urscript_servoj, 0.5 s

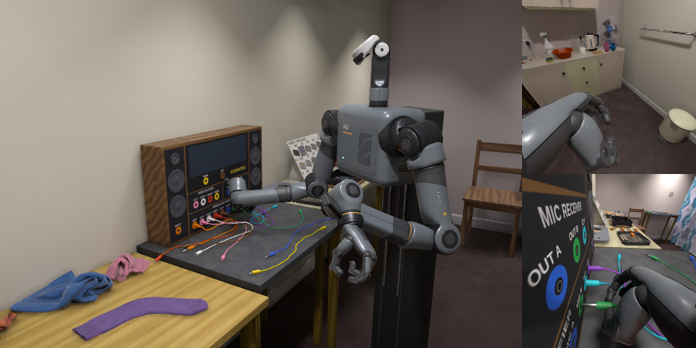R joints 1 17 21 77 -26 -97 153, 325 -638 34, 17 -48 -86, -97 -24 -6, 1, tips 16 33 108, 25 56 109, 6 45 63, -14 43 56. L joints -10 19 -7 128 -25 -108 125, 427 406 210, 53 11 -84, 39 -91 13, 10, tips 18 -28 107, 26 -64 109, 6 -44 75, -13 -40 67. Torso joints 772. Base. Camera 942 1170 702, -36 -90 -25, -93 37 -1
servoj([0.0097, 0.3035, 0.3666, 1.3374, -0.4508, -1.6905, 2.6730]) # right
rq_move(254) # right
set_thumb([0.016, 0.033, 0.108]) # right
set_index([0.025, 0.056, 0.109]) # right
set_middle([0.006, 0.045, 0.063]) # right
set_ring([-0.014, 0.043, 0.056]) # right
servoj([-0.1721, 0.3239, -0.1182, 2.2418, -0.4408, -1.8795, 2.1775]) # left
rq_move(228) # left
set_thumb([0.018, -0.028, 0.107]) # left
set_index([0.026, -0.064, 0.109]) # left
set_middle([0.006, -0.044, 0.075]) # left
set_ring([-0.013, -0.040, 0.067]) # left
set_torso([0.772])
set_base([0.000, 0.000, 0.0000])

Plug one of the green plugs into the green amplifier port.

servoj([0.0192, 0.3121, 0.3718, 1.3364, -0.4488, -1.6982, 2.6620]) # right
rq_move(255) # right
set_thumb([0.018, 0.039, 0.105]) # right
set_index([0.025, 0.050, 0.106]) # right
set_middle([0.006, 0.044, 0.064]) # right
set_ring([-0.013, 0.042, 0.057]) # right
rq_move(229) # left
set_thumb([0.018, -0.027, 0.107]) # left
set_base([0.000, 0.000, -0.0003])
